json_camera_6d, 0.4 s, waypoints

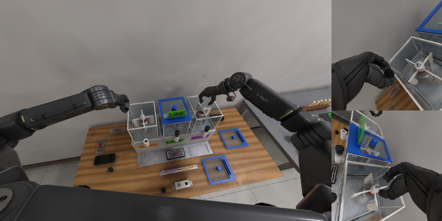R 224 -46 633, -1 63 78, -86 -40 31, 28, tips 13 19 105, 20 60 106, 6 60 105, -8 34 55, -18 33 50. L -207 -9 585, 1 62 78, -2 78 -62, 23, tips 13 -22 104, 20 -57 105, 5 -58 105, -9 -36 47, -18 -35 43. Base. Head 5 52. Camera 846, 0 -62 -79
{"right": {"position": [0.224, -0.046, 0.633], "rotation": [-0.507, 0.669, -0.543, -0.862, -0.401, 0.311], "gripper": 0.028, "thumb": [0.013, 0.019, 0.105], "index": [0.020, 0.060, 0.106], "middle": [0.006, 0.060, 0.105], "ring": [-0.008, 0.034, 0.055], "little": [-0.018, 0.033, 0.050]}, "left": {"position": [-0.207, -0.009, 0.585], "rotation": [1.000, 0.007, -0.017, -0.016, 0.783, -0.622], "gripper": 0.023, "thumb": [0.013, -0.022, 0.104], "index": [0.020, -0.057, 0.105], "middle": [0.005, -0.058, 0.105], "ring": [-0.009, -0.036, 0.047], "little": [-0.018, -0.035, 0.043]}, "base": [0.000, 0.000, 0.000], "head": [0.079, 0.904]}

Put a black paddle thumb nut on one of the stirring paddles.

{"right": {"position": [0.225, -0.046, 0.633], "rotation": [-0.507, 0.668, -0.544, -0.862, -0.402, 0.310], "gripper": 0.028, "thumb": [0.013, 0.019, 0.105], "index": [0.020, 0.060, 0.106], "middle": [0.006, 0.060, 0.105], "ring": [-0.009, 0.034, 0.056], "little": [-0.018, 0.033, 0.049]}, "left": {"position": [-0.136, -0.001, 0.591], "rotation": [0.988, -0.122, 0.093, 0.153, 0.777, -0.610], "gripper": 0.008, "thumb": [0.015, -0.036, 0.100], "index": [0.019, -0.050, 0.103], "middle": [0.005, -0.051, 0.102], "ring": [-0.009, -0.036, 0.047], "little": [-0.018, -0.035, 0.043]}, "base": [0.000, 0.000, 0.000], "head": [0.079, 0.904]}
